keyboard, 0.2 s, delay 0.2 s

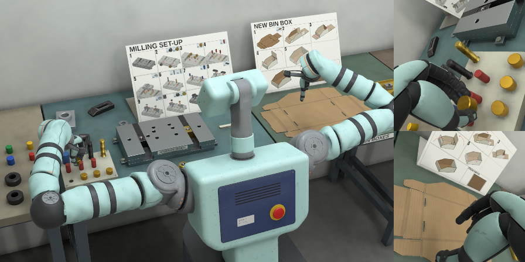R 414 933 1486, 0 100 1, 26 -1 97, 29, tips 13 11 104, 13 68 105, 5 36 62. L -340 1038 1211, -1 100 0, -16 0 -99, 15, tips 13 -25 104, 20 -52 105, 5 -52 105. Base. Camera 1135, 2 60 80, 100 -4 0

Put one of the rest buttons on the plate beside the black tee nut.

R> w1 L> d32 r3 w32 x15
